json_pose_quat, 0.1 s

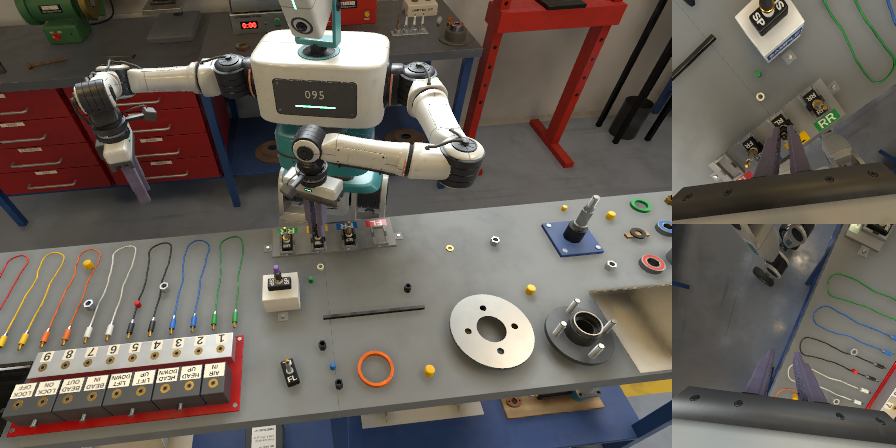R 359 -403 142, 0 0 -100, 88 48 0, 34. L 349 29 59, 0 0 -100, -26 -97 0, 13. Base. Camera 1007 204 797, -67 -13 -73, -16 99 -3
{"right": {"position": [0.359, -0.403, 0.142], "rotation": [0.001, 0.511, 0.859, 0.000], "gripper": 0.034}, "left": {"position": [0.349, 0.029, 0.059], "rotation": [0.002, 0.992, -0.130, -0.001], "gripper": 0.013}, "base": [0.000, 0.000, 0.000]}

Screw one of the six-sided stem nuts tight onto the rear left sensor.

{"left": {"rotation": [0.002, 0.935, -0.354, -0.001], "gripper": 0.000}}
